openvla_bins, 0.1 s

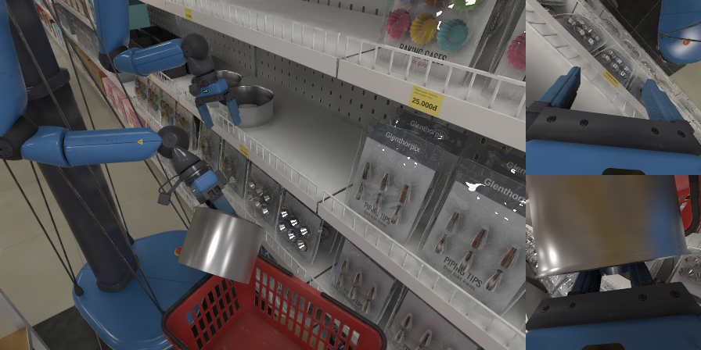R -70 107 764, 59 81 4, -31 18 93, 40. L -122 -161 1030, 29 85 44, -86 3 50, 94. Camera 1390, -3 -80 -59

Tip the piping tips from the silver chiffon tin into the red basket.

130 134 128 120 124 131 83 128 128 128 128 128 128 255
